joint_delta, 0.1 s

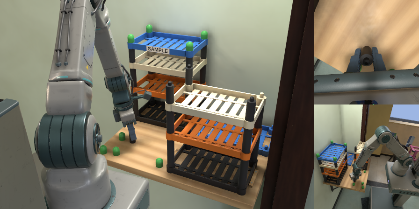R joints -22 45 -8 116 -11 17 82, 487 84 792, 9 -14 -99, -83 -56 0, 22. Torso joints 523. Base. Camera -438 -396 1473, 81 33 -47, 37 -93 -3

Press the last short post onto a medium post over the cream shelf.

R500487500504501508497478 B500500500
